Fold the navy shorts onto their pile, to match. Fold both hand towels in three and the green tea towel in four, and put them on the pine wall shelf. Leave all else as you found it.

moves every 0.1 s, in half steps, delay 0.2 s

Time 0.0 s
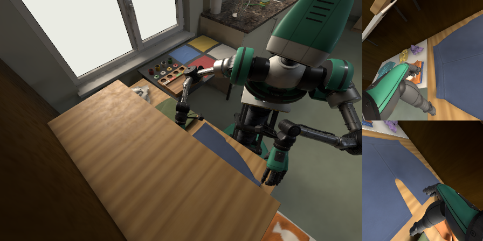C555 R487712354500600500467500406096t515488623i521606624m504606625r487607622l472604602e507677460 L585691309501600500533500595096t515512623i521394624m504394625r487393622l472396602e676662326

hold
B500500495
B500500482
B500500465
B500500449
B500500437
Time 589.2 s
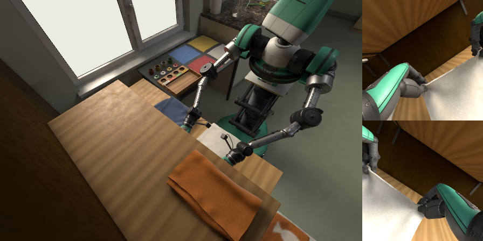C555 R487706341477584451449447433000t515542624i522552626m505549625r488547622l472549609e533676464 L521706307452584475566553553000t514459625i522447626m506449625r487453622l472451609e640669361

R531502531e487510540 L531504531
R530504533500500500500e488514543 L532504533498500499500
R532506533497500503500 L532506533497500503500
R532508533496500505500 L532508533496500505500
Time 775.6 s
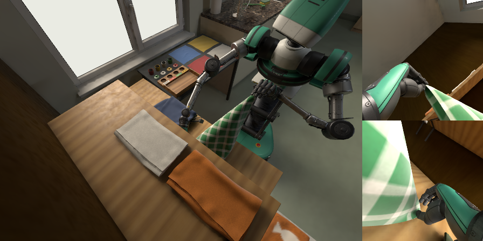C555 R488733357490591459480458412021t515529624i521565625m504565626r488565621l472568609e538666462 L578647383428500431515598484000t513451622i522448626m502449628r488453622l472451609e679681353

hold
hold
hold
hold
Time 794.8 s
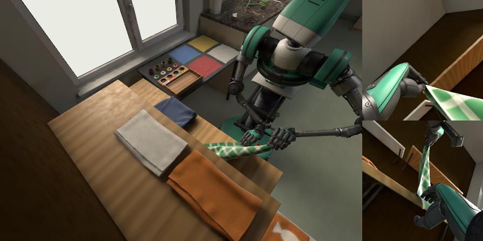C555 R589745362434543439468410470051t515514624i521579625m504580625r488580622l473581609e584711463 L589670329428500431515597484000t513451622i522448626m502450628r488453622l472451609e708668352

R494502493
hold
hold
hold
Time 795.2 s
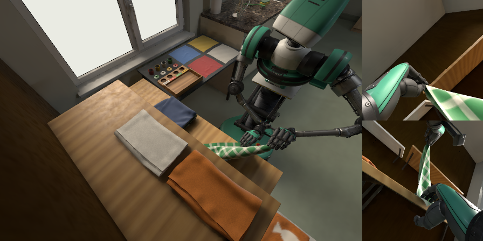C555 R588745361433543439468410471051t515514624i521579625m504580625r488580622l473581609e584710462 L589670329428500431515597484000t513451622i522448626m502450628r488453622l472451609e708668352

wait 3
R500500500500500500500t500503501i501496500m500495500r500497500l500497500
R501498503t500505500i501495500m500494500r500495500l500495500
R503496503499500502500t500505500i500495500r500495500l500495500
R503496503t500505500i500495500m500494500r500495500l500495500
R503496503497500501500t500504500i500494500m500494499r500495500l500495500
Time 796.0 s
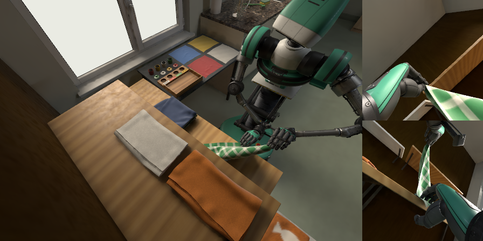C555 R588744362433543439469410471044t515518624i521576626m504577626r488576622l472577609e584710463 L589670329428500431515597484000t513451622i522448626m502450628r488453622l472451609e708668352

R503496503t500504500i500494500m500494499r500495500l500495500
R503496503497500501500t500504500i500494500m500494499r500495500l500495500
R503496503t500504500i500493500m500494500r500495500l500495500
R502496505499500502500t500504500i500493500m500495500r500495500l500495500
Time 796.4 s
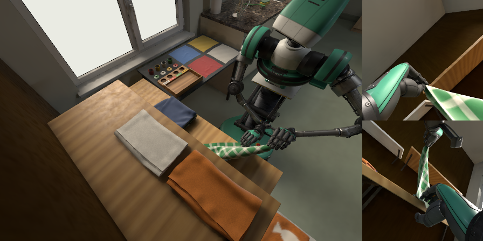C555 R589743362433541438470409472035t515522624i521571626m504572625r488571622l472571609e584710463 L589670329428500431515597484000t513451622i522448626m502450628r488453622l472451609e708668352

R502496505499500502500t500504500i500492499m500494500r500495500l500495500
R503498503t500504500i500491499m500494499r500494500l500495500
R503498503497500501500t500505500i500491499m500494499r500494500l500495500
R503496503497500503500t500505500i499497499m500493499r500494500l500495500
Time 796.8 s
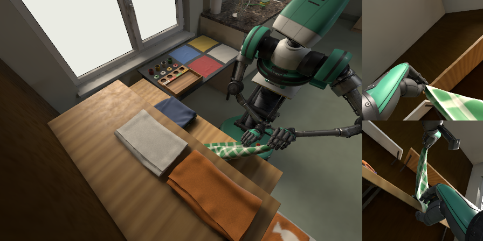C555 R589742363432540438471408473025t515527624i522566626m504567626r487565622l472565609e584710463 L589670329428500431515597484000t513451622i522448626m502450628r488453622l472451609e708668352

Rt500505500r500494500l500495500
R501496503t500505500m500495500r500494500l500495500
R501496503499500502500t500505500m500494500r500494500l500495500
R502494505t500505500r500494499l500495500
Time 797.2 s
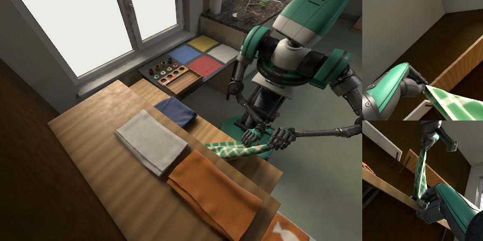C555 R590741363432538437472408474015t515533625i521563625m504562626r487558622l472559609e584711463 L589670329428500431515597484000t513451622i522448626m502450628r488453622l472451609e708668352

R503494503497500501500t500505500m500494500r500494499l501495500
Rt500505500m500494499r500494500l501495500
Rt500505500m500494500r500495500l500495500
Rt500505500m500494500r500496500l500496500
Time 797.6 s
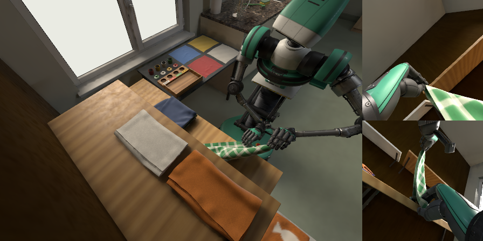C555 R590740364432537437473407476006t515539625i521563625m504555626r487551622l473553609e584711463 L589670329428500431515597484000t513451622i522448626m502450628r488453622l472451609e708668352

Rt499506500m500495500
Rm500494499
Rt500504499m500498499r500504500l500503500
Rt502519492i500491498m501493496r500503500
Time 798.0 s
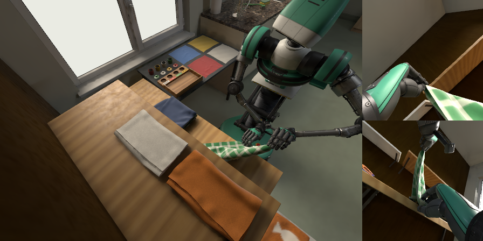C555 R590740364432537437473407476000t515542625i521563625m503551627r487547622l472549609e584711463 L589670329428500431515597484000t513451622i522448626m502450628r488453622l472451609e708668352

Rt504537481i500480493m502487493r500501500l500501500
Rt505544473i499475490m502484492
Rm502485492
Ri497477490
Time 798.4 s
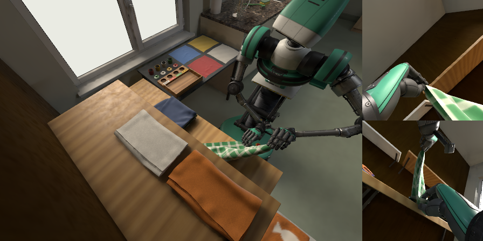C555 R590740364432537437473407476000t517550623i523561625m503547625r487549622l472551609e584711463 L589670329428500431515597484000t513451622i522448626m502450628r488453622l472451609e708668352

hold
Ri495476490r500499500l500499500
Rt504537475i496475489
hold
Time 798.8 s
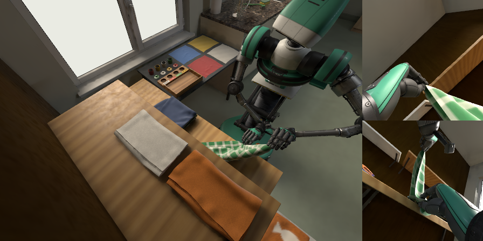C555 R590740364432537437473407475000t517553622i522562626m504545624r487548622l472550609e584711463 L589670329428500431515597484000t513451622i522448626m502450628r488453622l472451609e708668352

hold
hold
hold
hold
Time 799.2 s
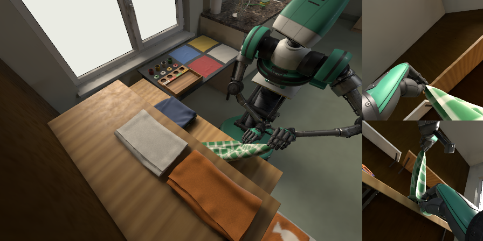C555 R590740364432537437473407476000t516553622i520562626m504545624r487548622l472549609e584711463 L589670329428500431515597484000t513451622i522448626m502450628r488453622l472451609e708668352

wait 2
R499494502t505531481i500477491m501492495 L500496500t504487494i498514494
R496488505499500502500t504526485i500480492m501493496 L500492500i498515494m502510494
R493478506499498502500t503523488i500482494m501494497 L500488500
R493472508499496502500t502520489i499483494m501495497 L499486502t505487494
R490466509500494500500t502519491i499484495 L499484502m503509495
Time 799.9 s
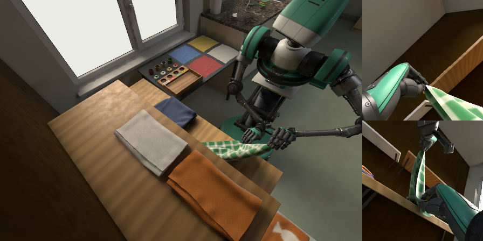C555 R590737365432536436474407476000t517553623i522563626m504545624r487548621l472549609e582710464 L589668329428500431515598484000t512451622i522448626m501450627r488453622l472451609e708668352

R487464512500494500500t501518491m500495497 L499482502
R482462513500492500500t501517492i499485495 L500482500
R480464514500492500500t501516492r500499500 L500482500
R476466512500492500500m501496498e454484519 L503482499
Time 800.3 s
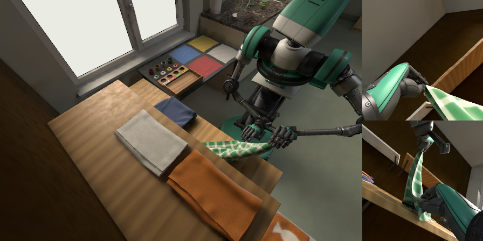C555 R587731367435537434474407474000t516553623i522563626m503545624r487548621l472549609e574709469 L588665329428500431515597484000t513451622i522448626m502450627r488453622l472451609e709667352

R476466512500492500500t501516493i498486495 L503482499
R474466512500492500500t501515493 L503482499
R472468513500492500500 L500484500
R470472512500492500500 L500486500
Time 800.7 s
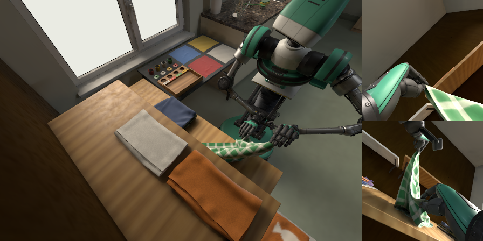C555 R583724369439537430476407472000t516552623i522563626m503545624r487547622l472549609e565706473 L589662329428500431515597484000t513451622i522448626m502450627r488453622l472451609e710665352

R472478511500492500500 L500488500
R478484507 L503490499
R485488505498496499500 L503492499
R494492504
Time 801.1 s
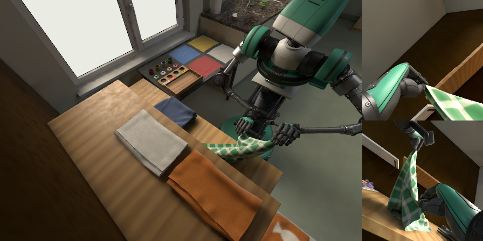C555 R577720371442538428477407470000t516552623i522563626m503545624r487547621l472549609e558703478 L589660329428500431515597484000t513451622i522448626m502450627r488453622l472451609e710664352

R497496501
hold
R500500500
hold
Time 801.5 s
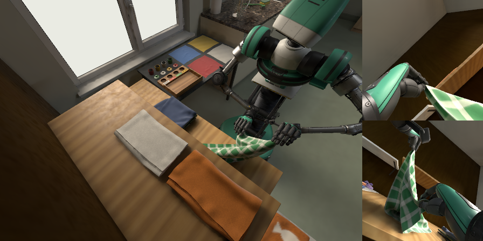C555 R576719371443537427477407471000t516552623i522563626m503545624r487547622l472549609e557702479 L589659328428500431515597484000t513451622i522448626m502450627r488453622l472451609e710664352

hold
hold
R499502502
hold
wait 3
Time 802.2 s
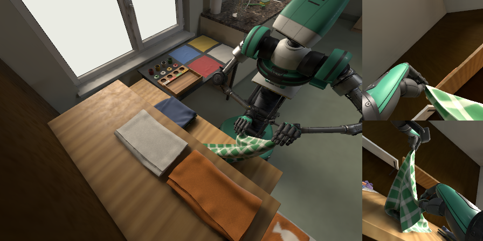C555 R576719372443537427477407471000t516552623i522563626m503545624r487547621l472549609e557702479 L589659328428500431515597484000t513451622i522448626m502450627r488453622l472451609e710664352

hold
R495492502 L500496500
R490484505500498500500 L500492500
R482476508500494500500 L502488501
R476470512500492500500e464474521 L502484501
R471460515500492500500 L502480501
R467456513502492501500 L500480500
